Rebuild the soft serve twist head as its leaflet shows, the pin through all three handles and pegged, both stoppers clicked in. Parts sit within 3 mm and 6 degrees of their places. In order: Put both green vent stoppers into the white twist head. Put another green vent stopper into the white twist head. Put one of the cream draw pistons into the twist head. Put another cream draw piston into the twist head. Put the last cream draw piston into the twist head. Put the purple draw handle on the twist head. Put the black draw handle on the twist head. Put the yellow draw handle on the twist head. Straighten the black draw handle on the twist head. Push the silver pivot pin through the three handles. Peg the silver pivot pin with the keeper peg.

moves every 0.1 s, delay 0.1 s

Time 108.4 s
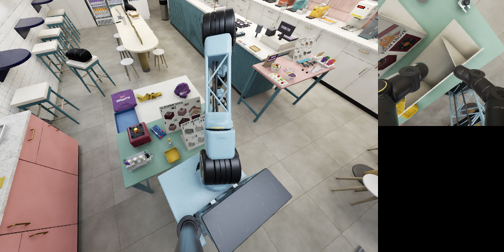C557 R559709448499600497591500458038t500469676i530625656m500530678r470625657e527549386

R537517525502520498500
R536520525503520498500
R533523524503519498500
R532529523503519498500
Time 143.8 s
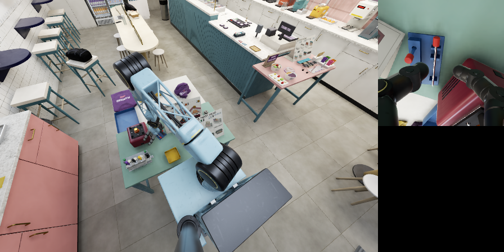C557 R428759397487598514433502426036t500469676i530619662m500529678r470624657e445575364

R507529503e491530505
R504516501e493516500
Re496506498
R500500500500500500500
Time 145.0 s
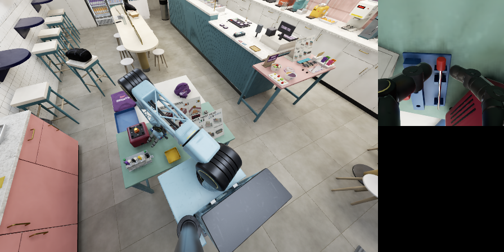C557 R430778399485598514430500428022t500476675i530621660m500521676r470624658e439596368

R500511500t500498501i500503497m500503502r500501499
Rm500502501
R500501499t500498501i500501499r500503497
hold
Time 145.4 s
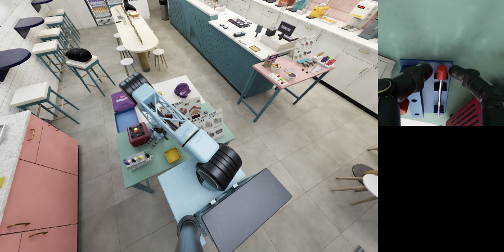C557 R430781399485598515430500428025t500475676i530624658m500523678r470622659e438599368

hold
Rt500502500m500499500r500502498
Rt500505500m500495500
Rt500506500
Rt500505500m500495500
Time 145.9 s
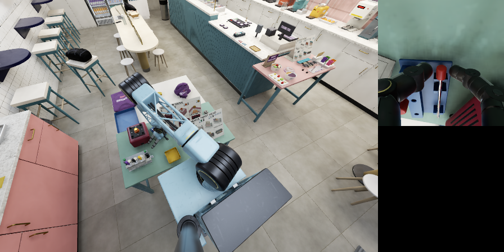C557 R430781399485598515430500428023t500476676i530625657m500522678r470622660e438599368

Rt500505500m500495500
Rt500505500m500495500
Rt500502500m500499500
Rt500511495i500497503m500483492r500501499
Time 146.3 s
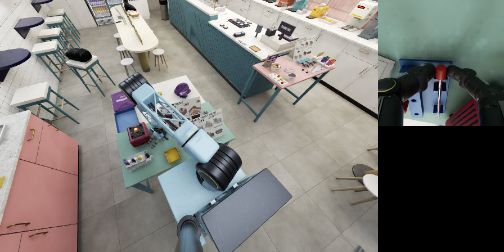C557 R430781399485598515430500428013t500481676i530625657m500517679r470622660e438599368

Rt500522489i500493506m500466482r500498502
Rt500530483i500493506m500455472r500494505
Rt500529484i500492506m500456473r500492506
Ri500492506r500491506
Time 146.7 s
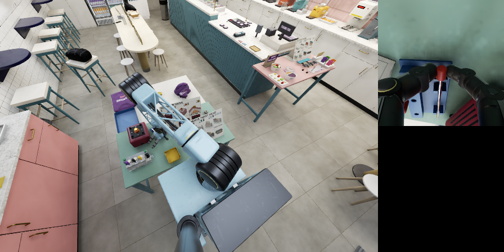C557 R430781399485598515430500428009t500484675i530619662m500516677r470619662e438599368

Rt500528485i500492506r500493505
Ri500492505r500492505
Ri500492505r500492505
Ri500493504
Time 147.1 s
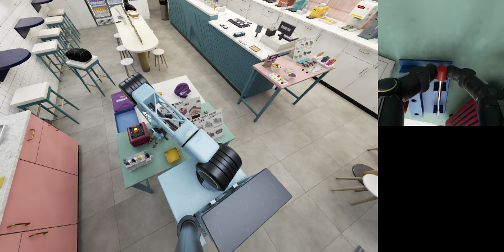C557 R430781399485598515430500428008t500484675i530610668m500516677r470609669e438599368

R503497497i500492504r500495503
R508492493i500493504r500496502
R516485486i500494503
R523477482500498500500i500495502r500497501
